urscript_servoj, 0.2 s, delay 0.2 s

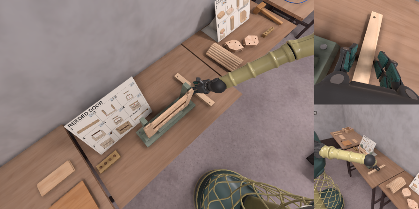R joints 92 73 45 104 27 37 94, 683 -581 32, 55 -19 -81, -33 -94 -1, 58. Torso joints 776. Base. Camera 660 -18 952, 19 -34 -92, -90 -44 -3
servoj([1.6083, 1.2786, 0.7849, 1.8190, 0.4642, 0.6533, 1.6374])
rq_move(123)
set_torso([0.776])
set_base([0.000, 0.000, 0.0000])

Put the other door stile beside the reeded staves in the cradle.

servoj([1.6062, 1.2781, 0.7850, 1.8184, 0.4626, 0.6520, 1.6396])
rq_move(214)
set_base([0.000, 0.000, 0.0001])
